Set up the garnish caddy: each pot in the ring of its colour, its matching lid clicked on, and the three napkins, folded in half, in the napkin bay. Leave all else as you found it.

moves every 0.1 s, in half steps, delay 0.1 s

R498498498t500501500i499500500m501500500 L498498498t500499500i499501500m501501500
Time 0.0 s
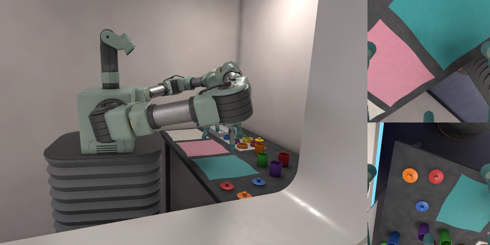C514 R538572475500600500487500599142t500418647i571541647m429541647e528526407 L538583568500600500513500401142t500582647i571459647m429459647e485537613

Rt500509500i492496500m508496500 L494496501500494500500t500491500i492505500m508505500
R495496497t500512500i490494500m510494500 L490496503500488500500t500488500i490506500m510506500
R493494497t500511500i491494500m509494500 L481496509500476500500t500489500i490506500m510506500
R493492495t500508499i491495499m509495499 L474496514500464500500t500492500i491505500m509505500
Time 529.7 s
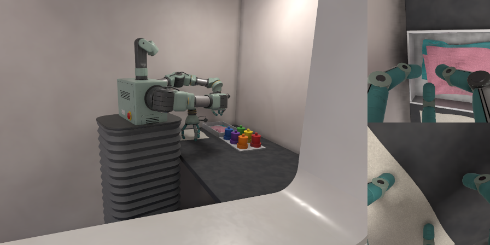C514 R515625651503599490431495428100t500442647i550529647m450529647e548556596 L568599721516595527573507432022t500519647i516490646m484491646e488534693

hold
R499504496m499500500
hold
Rm499500500
hold
hold
Rt500501500
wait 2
R499504496t500501499
R501504492m499500500
R502502488
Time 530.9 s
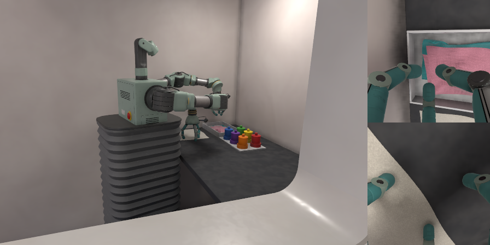C514 R516625651502600490431495428100t500442646i550529647m450529646e548557596 L568599721516595527573507432022t500519647i516490646m484491646e489534693

R506502483
R507502479t500499501
R510500472m502502501
R513500466m505503502
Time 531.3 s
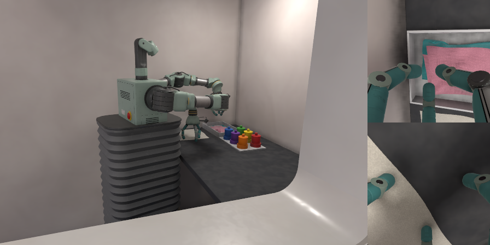C514 R516625649502600491431495428102t500442646i550529647m445527646e549557594 L567599721516595527573507432022t500519647i516490646m484491646e489534693

R516500459m506502501
R516500457t500501500m507502501
R518500457t500503500i497498500m507500501
R516500457t500507500i492495500m511496501
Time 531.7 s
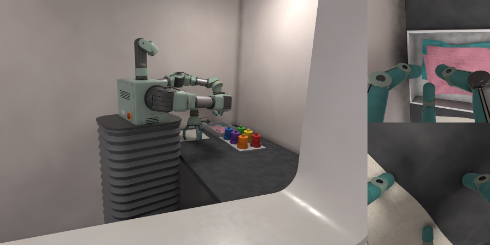C514 R519625643502600491431495428102t500442647i550529647m446530646e552556590 L568599721516595527573507432022t500519647i516490646m484491646e489534693

R518500457t500511499i487492499m515493500
R516500457
R518498457i494497500m510496500
R518498457t500491500i511506500m495504500
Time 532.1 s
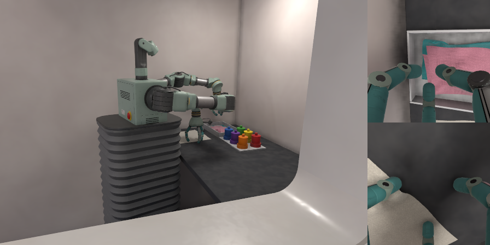C514 R521625637502600490431495428079t500452646i538522646m456524647e556556584 L567599721516595527573507432022t500519647i516490646m484491646e489534693

R518498459m491507500
R516498459m490508500
R514500459
R514498459m497505499
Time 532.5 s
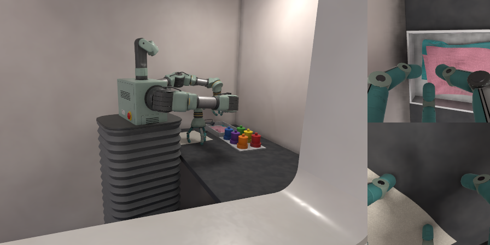C514 R524625631503599490430495428100t500443646i549528646m447529647e559555578 L568599721516595527573507432022t500519647i516490646m484491646e489534693

R514498459m500503499
R516498459m502502500
R516498459500500498500m503499500
R517498461m504497500
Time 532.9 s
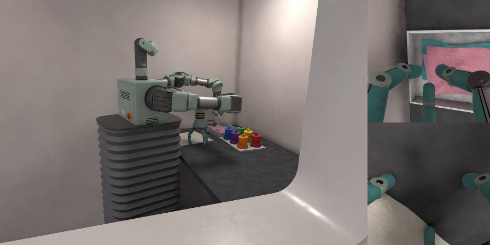C514 R527625624503599490431495428103t500442646i550529646m446532646e561555572 L568599721516595527573507432022t500519647i516490646m484491646e488534693

R517500461m503497500
R517502461
R516504459m501499501
R516504457m503499501
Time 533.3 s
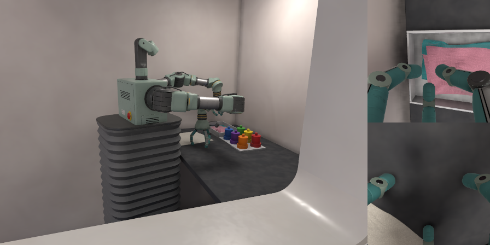C514 R530625618503599490431495428101t500442646i550529646m447529646e563555566 L568599721516595527573507432022t500519647i516490646m484491646e488534693

R516502457
R516500457m507500501
R516500457m508500501
R516500459m509500501
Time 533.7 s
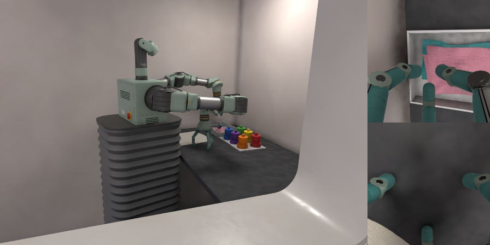C514 R533625612503600490430495428102t500442646i550529646m446529646e565554558 L568599721516595527573507432022t500519647i516490646m484491646e489534693

R516500459
R516500459m508500501
R516498459
R516498459
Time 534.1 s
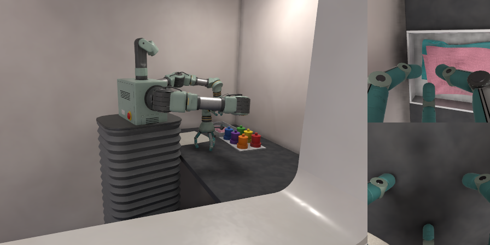C514 R535625606503599490430495428099t500442646i550529646m450529647e567554552 L568599721516595527573507432022t500519647i516490646m484491646e489534693

R516498459
R516500459
R516498459m502501500
R515498461
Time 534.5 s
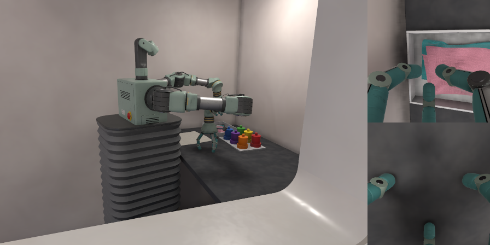C514 R538625599503599490430495428098t500442646i550529646m452529647e567553544 L568599721516595527573507432022t500519647i516490646m484491646e489534693

R515498461m501501500
R515498461
R515498461m499500500
R517498461
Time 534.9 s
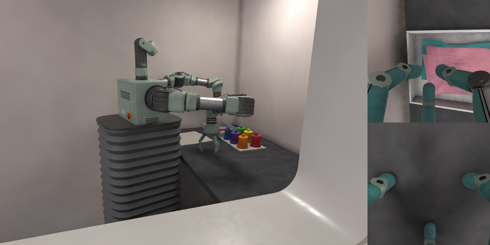C514 R541625593503599490430495428098t500442646i550529646m453529647e567552537 L568599721516595527573507432022t500519647i516490646m484491646e489534693

R515498461m498500500
R515498461
R515498461500498498500m499500500
R515498463
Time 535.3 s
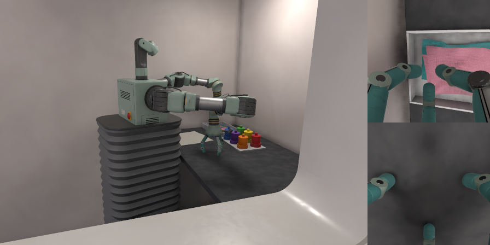C514 R544625586503599490431495428099t500442646i550529646m450529647e567551530 L568599721516595527573507432022t500519647i516490646m484491646e489534693

R513498466
R512498470
R508500475
R507500479
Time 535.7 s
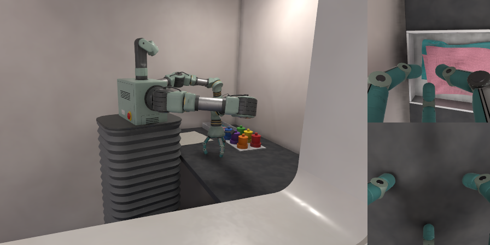C514 R546624581504599490431495428100t500442646i550529646m450529647e566550523 L568599721516595527573507432022t500519647i516490646m484491646e489534693

R504500485
R502500490
hold
hold
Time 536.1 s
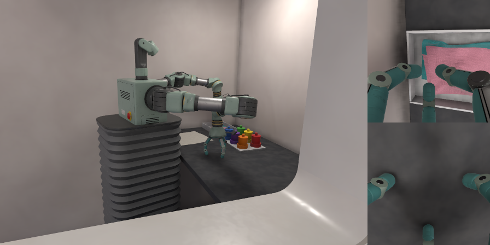C514 R547625579504599490431495428100t500442646i550529646m448529646e565550519 L568599721516595527573507432022t500519647i516490646m484491646e489534693

Rm503500500
hold
Rm504500500
R498496500500500500500
R498492498m504500501
R498486500500500498500
R496478503m499500500
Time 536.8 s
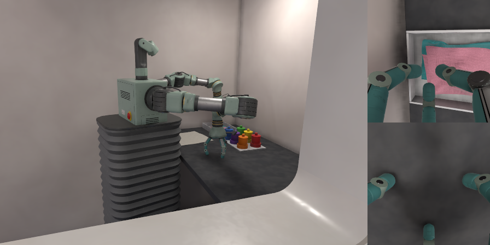C514 R547624578503599490431495428099t500442646i550529646m451529646e565550519 L568599721516595527573507432022t500519647i516490646m484491646e489534693

R493470509
R487470522500498500500
R481476535500496500500
R475486548
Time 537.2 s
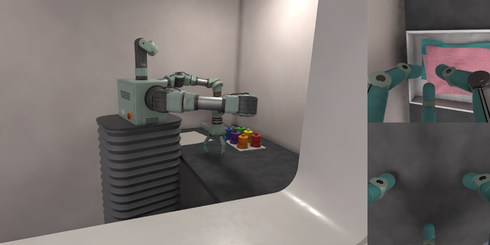C514 R547621580504599490431496428099t500442646i550529646m450529647e566547520 L568599720516595527573507432022t500519647i516490646m484491646e489534693

R470492559500494500500
R467496565500494500500
R466496568500492500500
R466496568500494500500
